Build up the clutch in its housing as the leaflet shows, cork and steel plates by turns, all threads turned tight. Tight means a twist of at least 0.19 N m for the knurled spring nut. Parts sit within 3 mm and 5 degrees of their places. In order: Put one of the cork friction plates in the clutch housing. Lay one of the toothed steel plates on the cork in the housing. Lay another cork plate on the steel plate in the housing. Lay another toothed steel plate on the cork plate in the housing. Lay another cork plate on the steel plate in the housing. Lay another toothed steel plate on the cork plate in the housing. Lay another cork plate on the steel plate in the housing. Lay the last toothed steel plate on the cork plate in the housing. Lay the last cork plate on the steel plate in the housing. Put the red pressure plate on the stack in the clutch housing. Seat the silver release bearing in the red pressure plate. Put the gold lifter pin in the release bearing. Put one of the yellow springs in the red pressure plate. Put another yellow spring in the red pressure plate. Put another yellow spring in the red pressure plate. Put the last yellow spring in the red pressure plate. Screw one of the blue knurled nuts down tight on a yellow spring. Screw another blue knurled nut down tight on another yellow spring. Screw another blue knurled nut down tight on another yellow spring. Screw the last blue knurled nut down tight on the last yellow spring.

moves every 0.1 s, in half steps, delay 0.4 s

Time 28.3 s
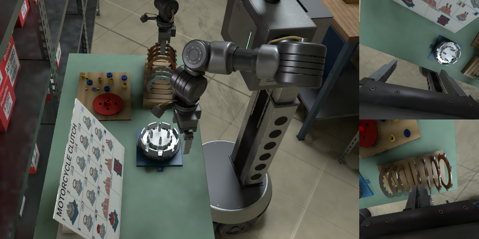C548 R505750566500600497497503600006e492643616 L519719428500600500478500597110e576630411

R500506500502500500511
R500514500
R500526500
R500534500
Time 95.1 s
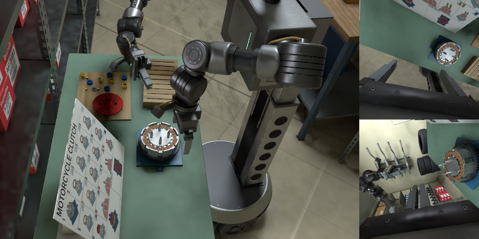C548 R493729494543514411494599512006e481704617 L519720428500600500478500597110e576631411

hold
hold
hold
B500500504
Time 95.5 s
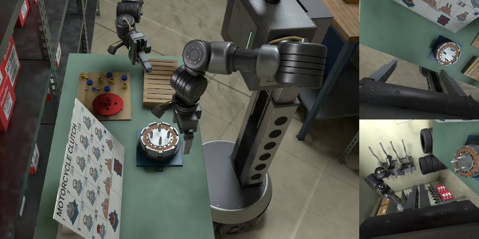C548 R492716496543514411494599512006e481695620 L519720428500600500478500597110e576631411

B500500515
R500500500 B500500531
R502500496 L504500496 B500500546
B500500558
B500500566
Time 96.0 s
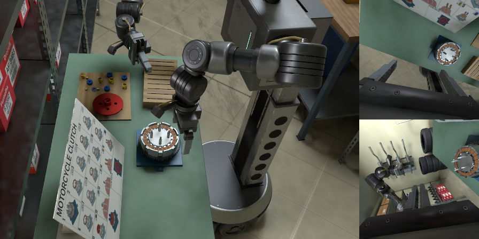C548 R492716496544514411494599512006e480695620 L519719428500600500477500597110e577631411

R504498498 B500500570
L502500500 B500500570
B500500567
B500500558
